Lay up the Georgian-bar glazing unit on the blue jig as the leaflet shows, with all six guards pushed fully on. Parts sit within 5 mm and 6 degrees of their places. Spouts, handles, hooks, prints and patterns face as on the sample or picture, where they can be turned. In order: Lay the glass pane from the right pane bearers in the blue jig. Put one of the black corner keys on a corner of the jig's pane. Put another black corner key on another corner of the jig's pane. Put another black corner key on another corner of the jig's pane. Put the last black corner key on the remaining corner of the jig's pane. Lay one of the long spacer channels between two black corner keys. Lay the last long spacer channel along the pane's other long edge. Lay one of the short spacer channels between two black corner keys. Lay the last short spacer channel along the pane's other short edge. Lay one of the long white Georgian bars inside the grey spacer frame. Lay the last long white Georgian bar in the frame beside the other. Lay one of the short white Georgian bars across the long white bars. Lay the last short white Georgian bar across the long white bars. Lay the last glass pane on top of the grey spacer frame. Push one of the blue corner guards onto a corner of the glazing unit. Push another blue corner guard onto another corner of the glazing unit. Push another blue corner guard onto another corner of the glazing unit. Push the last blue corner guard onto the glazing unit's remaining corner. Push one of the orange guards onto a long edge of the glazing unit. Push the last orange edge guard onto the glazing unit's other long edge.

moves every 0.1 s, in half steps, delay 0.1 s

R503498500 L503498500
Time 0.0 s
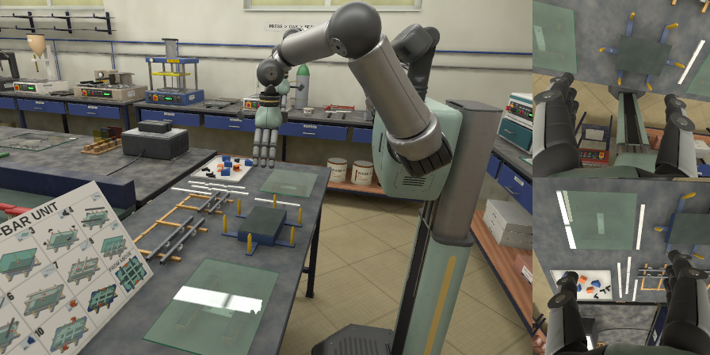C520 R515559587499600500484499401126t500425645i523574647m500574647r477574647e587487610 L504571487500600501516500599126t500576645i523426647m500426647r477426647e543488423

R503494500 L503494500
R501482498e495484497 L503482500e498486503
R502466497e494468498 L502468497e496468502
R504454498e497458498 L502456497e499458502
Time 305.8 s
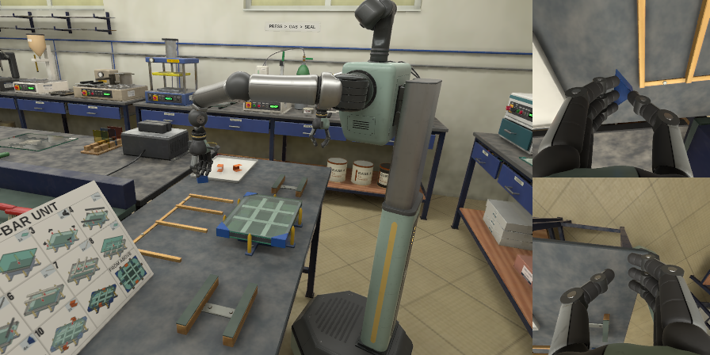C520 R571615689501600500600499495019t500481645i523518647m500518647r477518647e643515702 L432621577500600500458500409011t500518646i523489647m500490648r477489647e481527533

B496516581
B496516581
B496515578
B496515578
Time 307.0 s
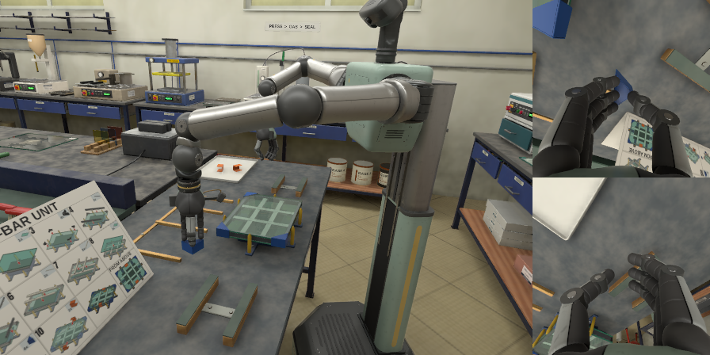C520 R501614620501600500583499556019t500481645i523518647m500518647r477518647e546515671 L455621447499600500521500402011t500518646i523489647m500490648r477489647e525527437

B500504523
B500503515
B499501507
hold
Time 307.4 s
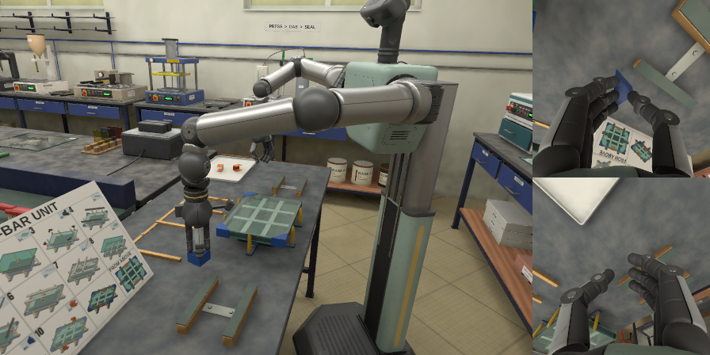C520 R497614613501600500580499560019t500481645i523518647m500518647r477518647e539515666 L460621438499600500525500403011t500518646i523489647m500490648r477489647e530527432

hold
hold
hold
hold
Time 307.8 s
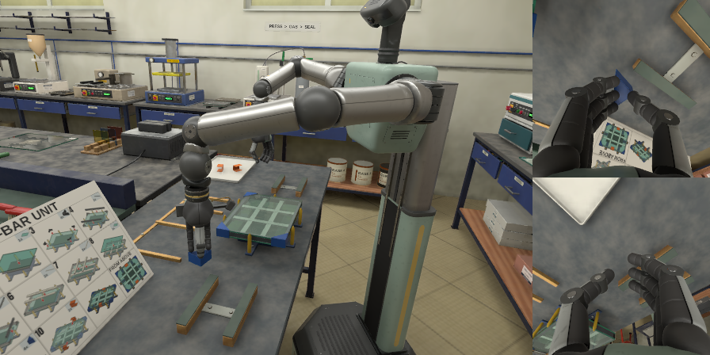C520 R497614614501600500580499560019t500481645i523518647m500518647r477518647e540515666 L460621438499600500525500403011t500518646i523489647m500490648r477489647e530527432

hold
hold
hold
L510496507500510500500
L516494516500522500500
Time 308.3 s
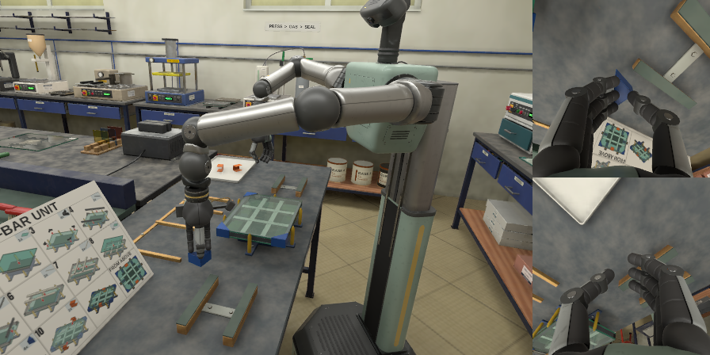C520 R497614614501600500580499560019t500481645i523518647m500518647r477518647e540515666 L460621438500600500525500403011t500518646i523489647m500490648r477489647e530527431

L528490530500538500500
L540486543500556500500
L550482555502572501500
L557482562502582501500
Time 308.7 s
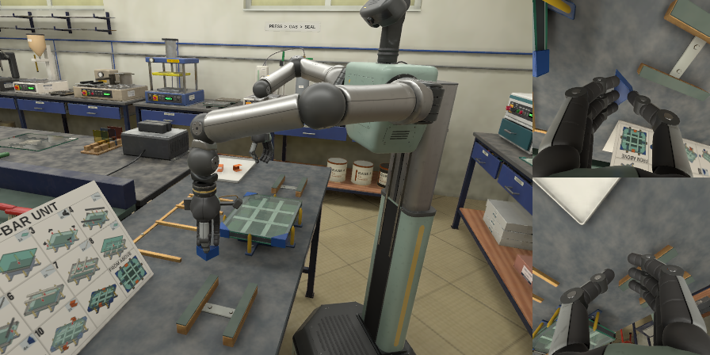C520 R497614613501600500580499560019t500481645i523518647m500518647r477518647e540515666 L466619446500600500490500400011t500518646i523489647m500490648r477489647e534523426

L559482566500586500500
L559482569500586500500e505472496
L558482570500588500500e502466504
L558484568500588500500
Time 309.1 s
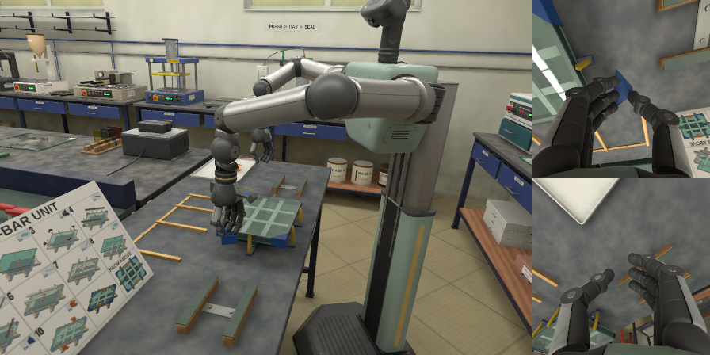C520 R497614613501600500580499560019t500481645i523518647m500518647r477518647e540515666 L479616461499600500432499426011t500518646i523489647m500490648r477489647e536516424

L560486567501588498500
L558486568501586498500
L559492566501584498500
L560494567500588500500
